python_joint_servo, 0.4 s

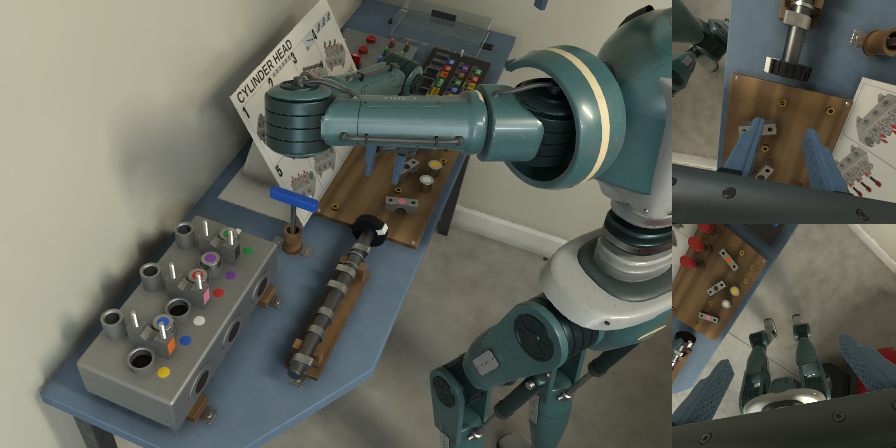R joints 120 32 -87 112 -59 97 -97, 342 -85 416, 0 0 -100, 0 -100 0, 110. L joints 89 67 -110 129 76 -75 14, 329 258 135, 0 1 -100, 77 64 0, 41. Torso joints 476. Base. Camera -415 815 942, 59 -37 -72, -47 -88 7
right.servo_j([2.094, 0.564, -1.524, 1.959, -1.035, 1.692, -1.701])
right.gripper.move(0.110)
left.servo_j([1.549, 1.173, -1.917, 2.258, 1.325, -1.302, 0.243])
left.gripper.move(0.041)
torso.move(0.476)
base.move(0.000, 0.000, 0.000)

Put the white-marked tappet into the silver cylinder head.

right.servo_j([2.091, 0.564, -1.525, 1.961, -1.037, 1.690, -1.701])
left.servo_j([1.483, 0.802, -1.874, 2.115, 1.322, -1.295, 0.480])
torso.move(0.477)
